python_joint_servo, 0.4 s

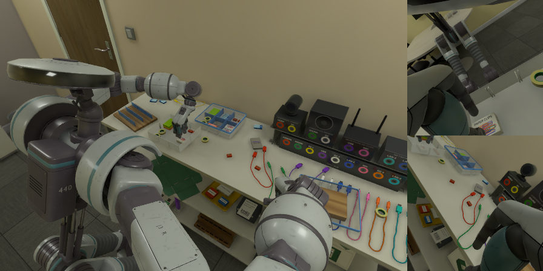R joints 86 122 -77 125 120 -37 -41, 392 -567 164, 1 -1 -100, 87 50 0, 19, tips 21 31 153, 23 86 155, 9 55 93. L joints 106 32 -88 95 114 -101 -111, 601 68 69, 0 0 -100, 100 6 0, 11, tips 21 -36 153, 23 -80 155, 9 -54 93. Torso joints 431. Base. Camera -162 -666 943, 60 46 -65, 58 -82 -5
right.servo_j([1.504, 2.137, -1.336, 2.190, 2.100, -0.654, -0.721])
right.gripper.move(0.019)
right.move_thumb(0.021, 0.031, 0.153)
right.move_index(0.023, 0.086, 0.155)
right.move_middle(0.009, 0.055, 0.093)
left.servo_j([1.849, 0.552, -1.542, 1.658, 1.989, -1.755, -1.930])
left.gripper.move(0.011)
left.move_thumb(0.021, -0.036, 0.153)
left.move_index(0.023, -0.080, 0.155)
left.move_middle(0.009, -0.054, 0.093)
torso.move(0.431)
base.move(0.000, 0.000, 0.000)

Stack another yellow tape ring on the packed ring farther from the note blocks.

right.move_thumb(0.022, 0.031, 0.153)
right.move_index(0.022, 0.085, 0.155)
right.move_middle(0.008, 0.055, 0.093)
left.servo_j([1.869, 0.455, -1.520, 1.519, 2.041, -1.656, -1.746])
left.gripper.move(0.004)
left.move_thumb(0.021, -0.040, 0.153)
left.move_index(0.023, -0.076, 0.155)
